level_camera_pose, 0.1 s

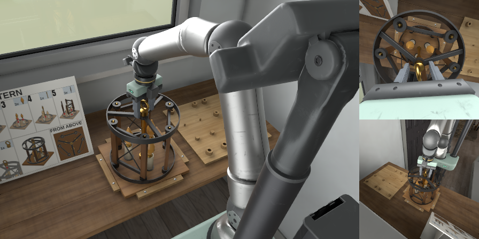R -50 706 816, 0 100 0, 67 0 74, 52. Camera 1719, 6 67 74, 100 -10 0
R487676454500600500567500574052

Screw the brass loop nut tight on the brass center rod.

R487676454500600500526500596052
